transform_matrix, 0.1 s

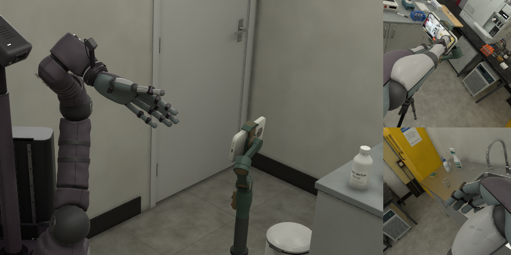R 401 -63 1467, 9 87 -49, 99 -13 -6, 114, tips 15 -24 137, 21 109 141, 4 109 141, -13 110 136, -28 111 118. L 271 383 1536, 84 23 -48, 36 -92 18, 31, tips 65 -115 85, 27 -157 113, 4 -167 120, -18 -159 114, -40 -130 103. Camera 1632 471 2157, -91 4 -42, 2 100 4
right matrix: 0.115 0.990 0.086 0.401 0.481 -0.131 0.867 -0.063 0.869 -0.059 -0.491 1.467; gripper: 0.114; thumb: 0.015 -0.024 0.137; index: 0.021 0.109 0.141; middle: 0.004 0.109 0.141; ring: -0.013 0.110 0.136; little: -0.028 0.111 0.118
left matrix: 0.400 0.357 0.844 0.271 0.324 -0.917 0.235 0.383 0.858 0.179 -0.482 1.536; gripper: 0.031; thumb: 0.065 -0.115 0.085; index: 0.027 -0.157 0.113; middle: 0.004 -0.167 0.120; ring: -0.018 -0.159 0.114; little: -0.040 -0.130 0.103

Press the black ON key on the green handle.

right matrix: 0.115 0.990 0.085 0.401 0.481 -0.131 0.867 -0.063 0.869 -0.059 -0.491 1.467
left matrix: 0.400 0.358 0.844 0.271 0.324 -0.917 0.235 0.382 0.858 0.179 -0.482 1.536; gripper: 0.000; thumb: 0.051 -0.099 0.102; index: 0.030 -0.130 0.134; middle: 0.005 -0.046 0.115; ring: -0.012 -0.059 0.123; little: -0.033 -0.072 0.115
